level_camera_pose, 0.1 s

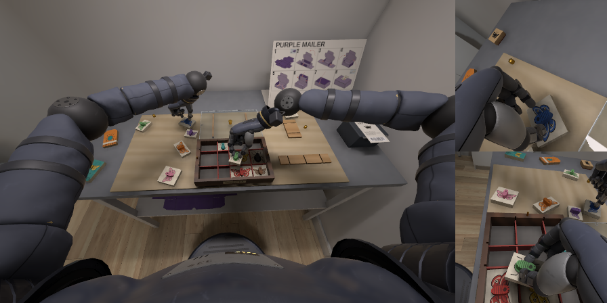R 33 428 297, -16 90 -40, -93 0 36, 0, tips 15 37 124, 16 59 125, 6 45 63, -10 43 56, -22 42 51. L -191 466 529, 0 100 0, 89 0 -45, 14, tips 15 -26 125, 15 -68 125, 7 -43 74, -10 -40 66, -21 -39 60. Base. Camera 523, 0 81 58, 100 0 0
R508607324484590460407500536000t500500500i500500500m500500500r500500500l500500500 L452617382500600500589500455014t500500500i500500500m500500500r500500500l500500500 B500500500

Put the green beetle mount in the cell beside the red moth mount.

R500608318497590457400500508000t501505499i500495498l501500501
